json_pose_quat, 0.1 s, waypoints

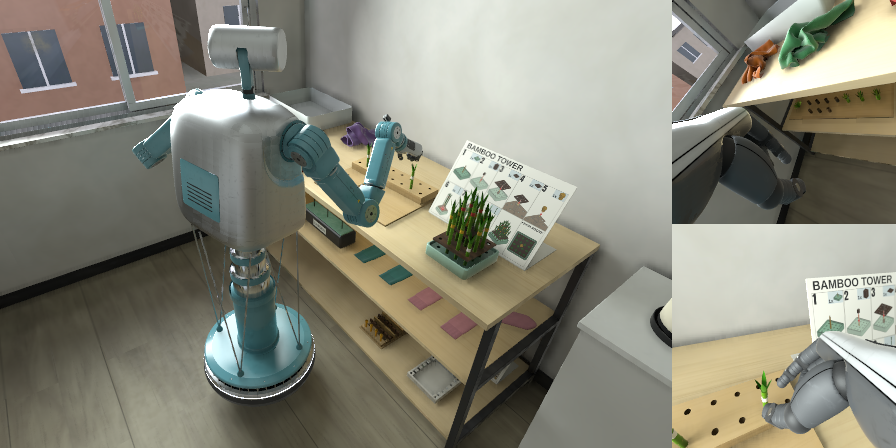R 562 -288 194, 45 41 -80, 59 -80 -8, 13, tips 15 27 124, 15 67 125, 6 43 74. L 325 500 58, 0 0 -100, -82 -57 0, 12, tips 15 -27 124, 15 -67 125, 6 -43 74. Base. Camera -726 -954 879, 65 50 -57, 62 -78 2
{"right": {"position": [0.562, -0.288, 0.194], "rotation": [0.135, -0.903, -0.286, -0.290], "gripper": 0.013, "thumb": [0.015, 0.027, 0.124], "index": [0.015, 0.067, 0.125], "middle": [0.006, 0.043, 0.074]}, "left": {"position": [0.325, 0.500, 0.058], "rotation": [0.000, 0.887, -0.462, 0.002], "gripper": 0.012, "thumb": [0.015, -0.027, 0.124], "index": [0.015, -0.067, 0.125], "middle": [0.006, -0.043, 0.074]}, "base": [0.000, 0.000, 0.000]}

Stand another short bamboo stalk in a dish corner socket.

{"right": {"position": [0.617, -0.181, 0.134], "rotation": [0.145, -0.856, -0.353, -0.350], "index": [0.016, 0.067, 0.125]}, "left": {"gripper": 0.013, "thumb": [0.016, -0.028, 0.124], "index": [0.015, -0.066, 0.125]}}
